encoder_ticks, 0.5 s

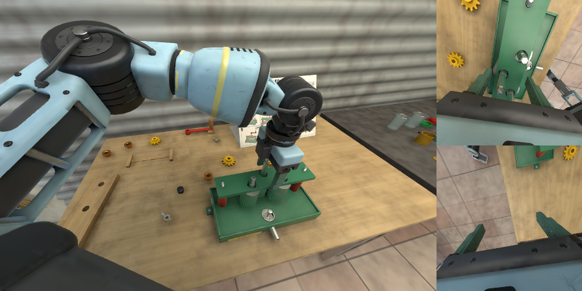R joints 2 135 38 93 129 -89 88, 491 -349 308, -1 -1 -100, 86 51 -1, 110. L joints 142 5 -107 86 -67 78 15, 491 -31 154, 0 0 -100, -87 -49 0, 72. Torso joints 365. Base. Head 17 41. Camera 210 25 474, 72 22 -66, 29 -96 0
2066,3586,2484,3106,3511,1031,3047,110,3665,2109,835,3027,1289,2937,2214,72,365,0,0,2048,2243,2517

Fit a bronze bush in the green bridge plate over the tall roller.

2066,3586,2483,3107,3511,1031,3048,110,3727,2240,854,3105,1316,2992,2169,50,366,0,0,2048,2243,2517
